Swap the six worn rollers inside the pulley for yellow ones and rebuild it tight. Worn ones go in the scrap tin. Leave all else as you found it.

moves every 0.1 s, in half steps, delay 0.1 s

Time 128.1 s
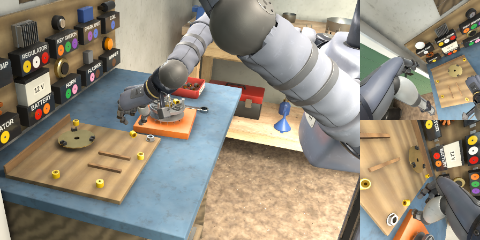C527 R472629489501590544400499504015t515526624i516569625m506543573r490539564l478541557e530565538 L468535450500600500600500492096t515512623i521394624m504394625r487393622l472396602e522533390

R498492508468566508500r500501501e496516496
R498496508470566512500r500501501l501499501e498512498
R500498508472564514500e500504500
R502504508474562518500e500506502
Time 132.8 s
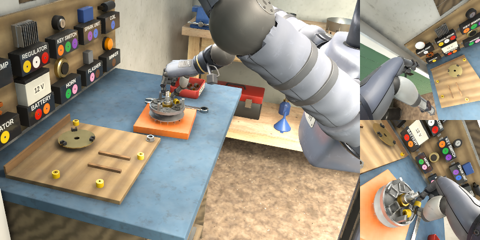C527 R496622525474592531404473500002t515534624i516558626m507545563r489543556l478542551e564564582 L468535450500600500600500492096t515512623i521394624m504394625r487393622l472396602e522533390

hold
R500502500
R498508500
R498514502502502500500
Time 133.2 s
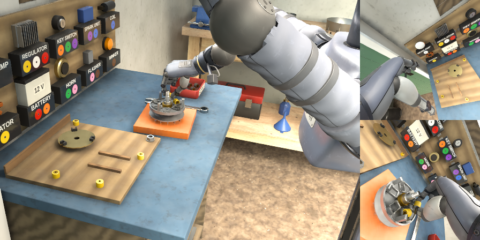C527 R496622525474592530404473500002t515534624i516558626m507545563r489543556l478542551e564564582 L468535450500600500600500492096t515512623i521394624m504394625r487393622l472396602e522533390

R498514502
R500510500
R502506498500504496500
R502502498500506490500
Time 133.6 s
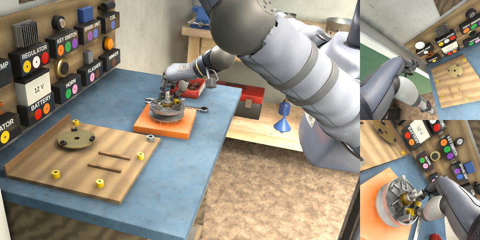C527 R496625525475591532404473501002t515534624i516558626m507545563r489543556l478542551e563566582 L468535450500600500600500492096t515512623i521394624m504394625r487393622l472396602e522533390

R498502500498504478500
R492504502498502466500
R492504500498498466500
R494504498498496474500
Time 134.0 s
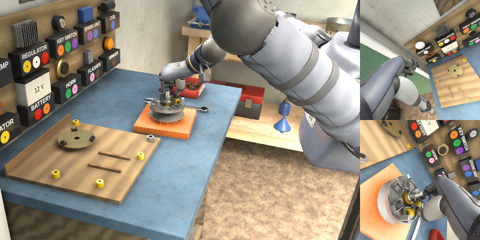C527 R495625525493595531401491504002t515534624i516558626m507545563r489543556l478542551e561564580 L468535450500600500600500492096t515512623i521394624m504394625r487393622l472396602e522533390

R496504498500498486500e492492492
R500504500500498494500
hold
hold
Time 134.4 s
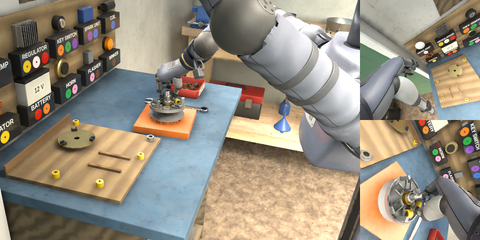C527 R495625525501595531400500502002t515534624i516558626m507545563r489543556l478542551e559562578 L468535450500600500600500492096t515512623i521394624m504394625r487393622l472396602e522533390

hold
hold
R500500500
hold
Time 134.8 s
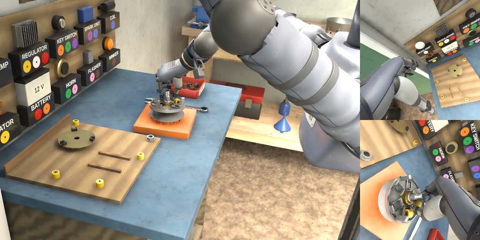C527 R495625525501595531400500502002t515534624i516558626m507545563r489543556l478542551e560562578 L468535450500600500600500492096t515512623i521394624m504394625r487393622l472396602e522533390

hold
hold
hold
R500506500t501507498i501493498
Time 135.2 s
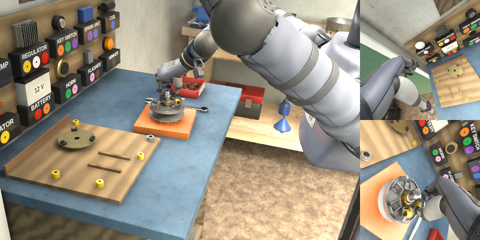C527 R495625525501595531400500502002t515534624i516558626m507545563r489543556l478542551e560562578 L468535450500600500600500492096t515512623i521394624m504394625r487393622l472396602e522533390

R500508500t500501500i500499500
Rt500499500i500501500
R500500502t500498500i500502500
R500478502t500497500i499504500
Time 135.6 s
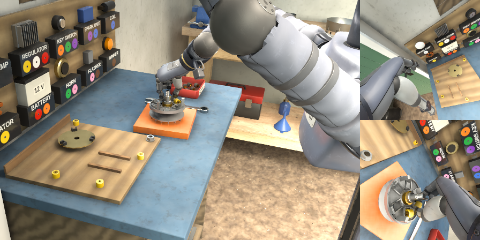C527 R495625525501595531400500502005t515532624i516559626m507545563r489543556l478542551e559562578 L468535450500600500600500492096t515512623i521394624m504394625r487393622l472396602e522533390

R500456498t500493500i499508500m500500502r500499502l500500501
R496436484494492500500t500493500i499510500m500498504r500498504l501498503
R492428468486482500500i500507500m500497505r501497505l501498505
R484440446476470498500m500498505r500499505l500499503e510488504
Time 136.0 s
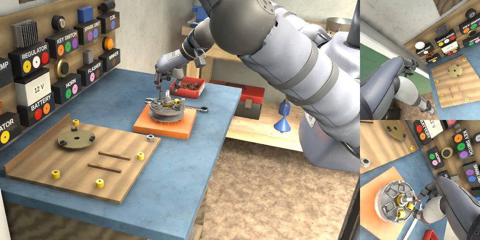C527 R494615522500596528400500498016t515525624i515568626m507543566r490541559l478540553e561559579 L468535450500600500600500492096t515512623i521394624m504394625r487393622l472396602e522533390

R478464428468458496500m499501506r500500504l500500502e502500502
R472488418462452492500r500501503l500500502
R470506414462452488500m500501504r500500502
R470522414464452486500r500500502l501500502
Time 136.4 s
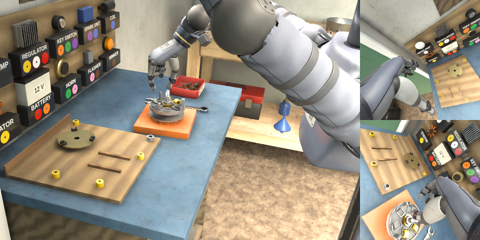C527 R490609506499600504405501468018t515524624i515571626m506543572r490541564l478540557e561559578 L468535450500600500600500492096t515512623i521394624m504394625r487393622l472396602e522533390

R470532414464450484500i500499499
R468540414466450480500r500499501l500500502
R468546414468452476500r500499501l500500501
R468552412472454474500
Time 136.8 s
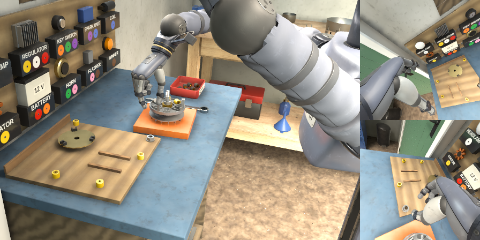C527 R484615487516597482423501436017t515524624i515570625m506543574r490540566l478540559e550570572 L468535450500600500600500492096t515512623i521394624m504394625r487393622l472396602e522533390

R468556414476454474500
R472560418478456474500e434566386
R476560428482462476500
R482554448488472482500
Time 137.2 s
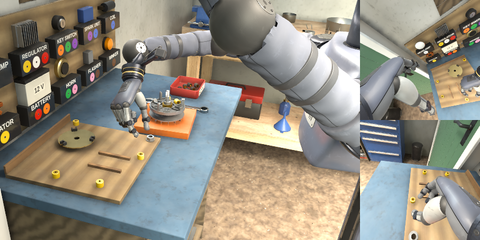C527 R478627469542587475448501414017t514524624i515570625m506543574r490540566l478540559e535586551 L468535450500600500600500492096t515512623i521394624m504394625r487393622l472396602e522533390

R488544468494482490500
R494524488498492496500
R498508498
hold
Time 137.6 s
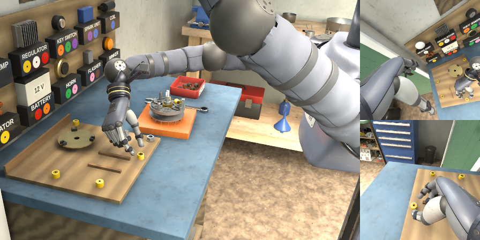C527 R476635463551583477459500409017t514524624i515570625m506543574r490540566l478540559e529593534 L468535450500600500600500492096t515512623i521394624m504394625r487393622l472396602e522533390

hold
R508514498500502500500t501504500i500497500
R516528494t501505500
R514526494t500505500i499496500
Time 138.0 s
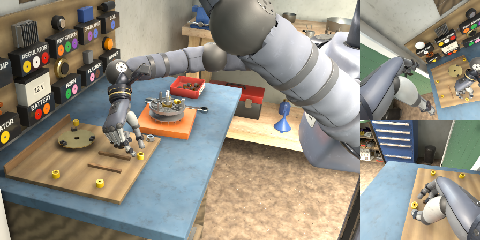C527 R478637462551583477458500409015t515526624i515568625m506543574r490540566l478540559e529593535 L468535450500600500600500492096t515512623i521394624m504394625r487393622l472396602e522533390

R506512498t500504500i500496500
R502504500t500504500i500496500
Rt500504500i500496500
Rt500504500i500496500
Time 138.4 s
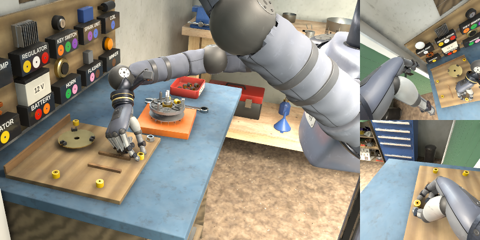C527 R479639462551583477458500409007t515531624i515564625m507543574r490540566l478540559e530595536 L468535450500600500600500492096t515512623i521394624m504394625r487393622l472396602e522533390

Rt500505500i501496500
Rt500504499i501496499
Rt500508497i501492497m500500497r500500498l501500498
Rt500509497i501491497r500500497
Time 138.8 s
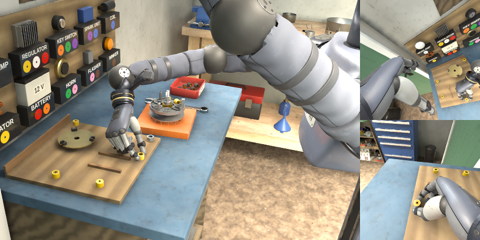C527 R479639462551583477458500409005t516532625i516562626m507543574r490540566l478540559e530595536 L468535450500600500600500492096t515512623i521394624m504394625r487393622l472396602e522533390

R500498500500500502500t500505498i500496499m500500497r500500497l501500497
R500488502502500504500m500500497r500500497
R498476506504500510500m500500497r500500497l500500498
R498470516510500524500m500500497l500500498
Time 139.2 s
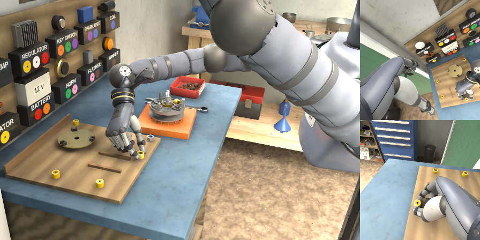C527 R479638462549584477458500409005t515533624i515562625m507544570r490540562l479540556e530595537 L468535450500600500600500492096t515512623i521394624m504394625r487393622l472396602e522533390

R500472528516500538500e512452558
R500476536524500550500m500500498r500501499l500501499e522442570
R500482542528500558500
R498490544528500562500i501495498r500501499l500501499
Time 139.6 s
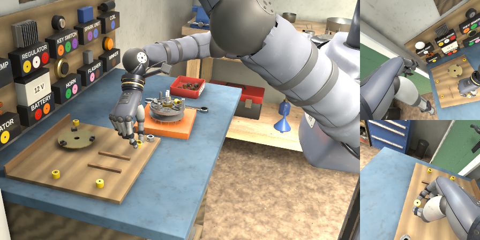C527 R477633469521597491458500409005t515533624i515562625m507544567r490540560l479540554e533586547 L468535450500600500600500492096t515512623i521394624m504394625r487393622l472396602e523534390

R498496544528500564500m500500499r500501499
R500504542530500564500
R500508542530500562500t501506499i501494499r499501499
R498514540526498558500t501507498i501493498m500501498r499501498l500500499
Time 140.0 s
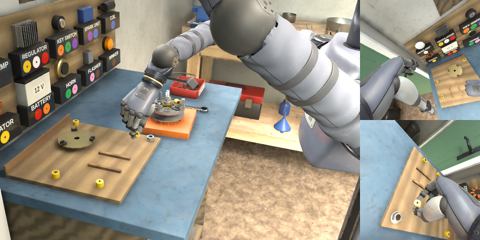C527 R475633479475596512458500409005t515533624i516562625m507544566r490541559l478541553e540576560 L468535450500600500600500492096t515512623i521394624m504394625r487393622l472396602e523534390

R498518536524498552500t501508498i501492498
R498522530520500544500t501507498i501493498m500501498r500501498l500501498
R496522524516500536500t501508498i501492498
R496522516512500526500t501507498i501493498m500500499
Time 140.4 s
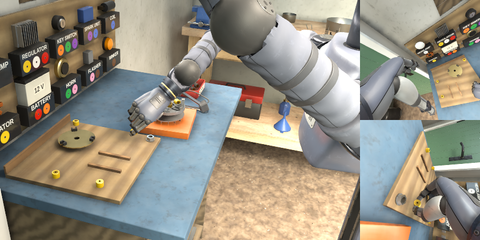C527 R474636487443578526458500409005t515533624i516562625m507545564r490542557l478542552e544578566 L468535450500600500600500492096t515512623i521394624m504394625r487393622l472396602e523534390

R498520510508500516500t500504499i500496499l501500500e502522500
R498512504m500499501r500500501l501499501
Rm500499502
R500502500t501504499r500500501l500499502
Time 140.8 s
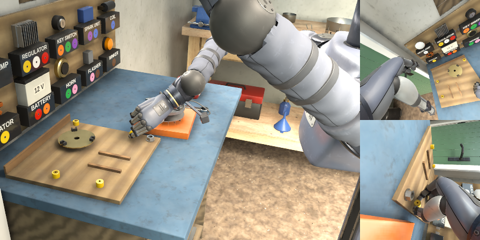C527 R473639489436571529458500409005t515533624i515562625m507544564r490542557l479541552e545583568 L468535450500600500600500492096t515512623i521394624m504394625r487393622l472396602e522533390

hold
Rt501503499i501496499
Rt500501500i500499500l500500499
Rt500499500i500501500
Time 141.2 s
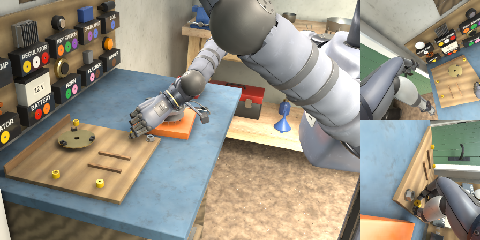C527 R473639489436571529458500409005t515533624i516562625m507544565r490542558l478541553e545584567 L468535450500600500600500492096t515512623i521394624m504394625r487393622l472396602e522533390

Rt500498500i500502500
R498496500500502500500t500497500i500503500
R498482500498508498500t500496500i500504500
R498468498496516494500t500495500m500500502r500500502l501500502
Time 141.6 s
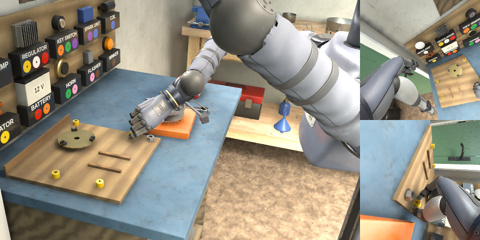C527 R473639489436571530457500410009t515530624i515565625m507544565r490542558l478541552e545584567 L468535450500600500600500492096t515512623i521394624m504394625r487393622l472396602e522533390

R498464498492532486500m500498504r500500503
R494468498486548480500i500501500m499500506r500498506l501499505
R492472498480560476500m499500506e470484458 Le500500502
R492476500478564476500m500501504l500499504e472488458
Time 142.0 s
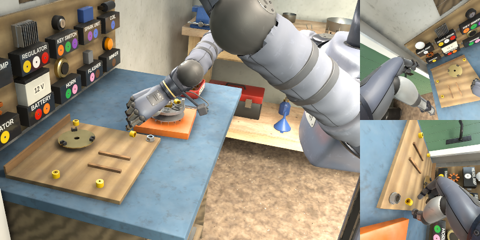C527 R472632489455580539434499425014t515526624i515568625m506543570r490541563l479540556e542580563 L468535450500600500600500492096t515512623i521394624m504394625r487393622l472396602e522533390

R492480502474566480500r500500502e476492462
R494484504472566484500m500500502r500500502
R494488506470566488500
R494494506470566490500
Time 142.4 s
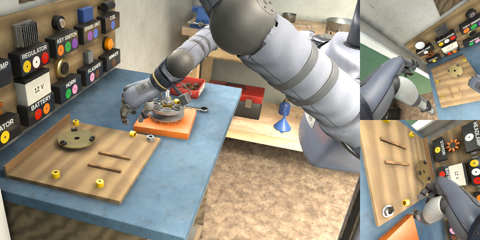C527 R472629490486592536406499465015t515526624i515568625m506543574r490540566l478539559e536579555 L468535450500600500600500492096t515512623i521394624m504394625r487393622l472396602e523533390

R494496506468566494500
R496500506468566500500
R498504506468562504500e496514492
R500510506472558506500
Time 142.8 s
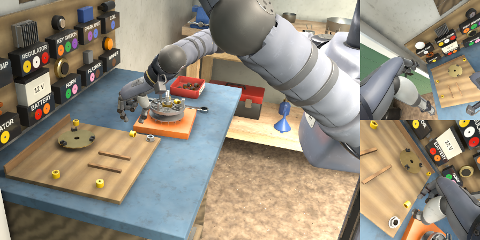C527 R472628490502599515401500513015t515526624i515568625m506543574r490540566l478539559e535583552 L468535450500600500600500492096t515512623i521394624m504394625r487393622l472396602e522533390

R500518506478544506500
R500524502486530504500
R500516502494516502500
hold
